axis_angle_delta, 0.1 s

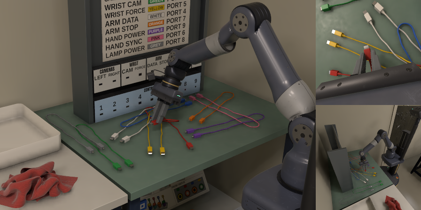R 586 143 61, -1 44 -90, 100 1 0, 16. Base. Camera -599 1120 795, 71 -58 -40, -63 -78 2

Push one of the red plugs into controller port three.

position: 2.6 -0.2 0.1; rotation: -0.02 -0.03 -1.00 14.9; gripper: 0.0
base: 0.0 0.0 0.0
